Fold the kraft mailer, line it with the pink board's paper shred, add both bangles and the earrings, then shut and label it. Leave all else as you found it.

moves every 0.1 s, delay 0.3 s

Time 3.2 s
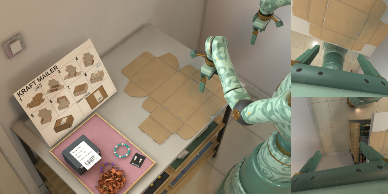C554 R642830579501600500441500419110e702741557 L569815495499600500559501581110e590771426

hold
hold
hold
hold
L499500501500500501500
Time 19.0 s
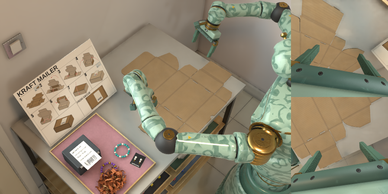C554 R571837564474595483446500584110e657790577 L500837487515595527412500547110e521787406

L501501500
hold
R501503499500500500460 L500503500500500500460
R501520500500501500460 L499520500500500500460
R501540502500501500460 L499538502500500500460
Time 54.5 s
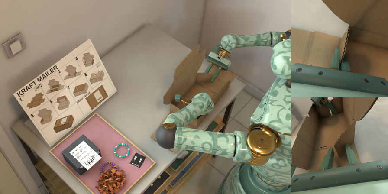C554 R579861532449550430419500559034e678826568 L540865484460587529559500581003e522790414

R488500492
R507500504500500500512
R527500516
R538500527500501500531
R539500533
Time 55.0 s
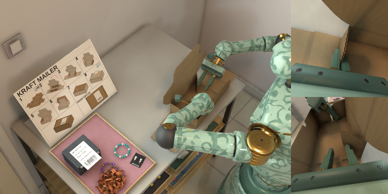C554 R571861523449550430419500559036e672828567 L540865484461587529558500581003e522790414

R534499532499500500529
R529498526499499500500
R525496512497499496506
R523494493492500488500
R516494486491500487500
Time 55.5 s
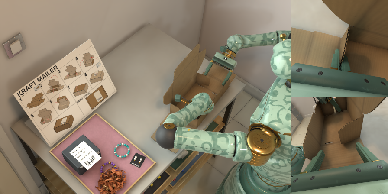C554 R590861538449550430420500559104e690820569 L540865484460587529558500581003e522790414

R507497492495499493500
hold
hold
hold
hold
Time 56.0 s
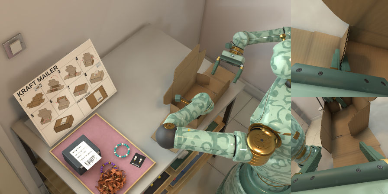C554 R599859536456550425420518558109e693817569 L540865484460587529558500581003e522790414

hold
R499500501
hold
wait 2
R492502490500501500500
R484505482
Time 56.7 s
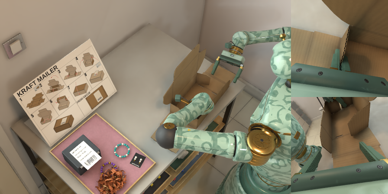C554 R598859536456549425420517558109e692817569 L540865484460587529558500581003e522790414

R485510487
R490513496500500500489
R493510501500501500500
R495506501500502499486
R493506502501506498500
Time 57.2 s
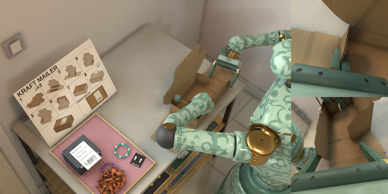C554 R593862532456549425421517558098e688822568 L540865484460587529558500581003e522790414

R491505502501509498485
R491506502501510497500
R491505503501511497487e502497501
R491506504501511497500
R492505503502509498500
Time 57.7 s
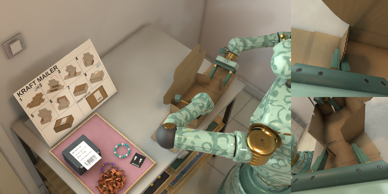C554 R588863532448550431427516567068e688823568 L540865484460587529558500581003e522790414

R494502503503505501500
R496497502505501505503
R496493501506498508500
R496491500506497508500
R493495494504492505500
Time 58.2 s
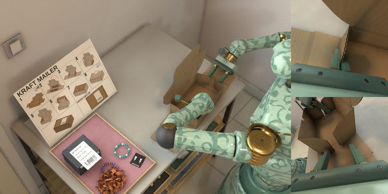C554 R585863534438552441435510576058e689821568 L540865484460587529558500581003e522790414

R489498486501487502510
R487500481500487500500
R487501478500489500516
R487502476500493500500
R487503475500498500512
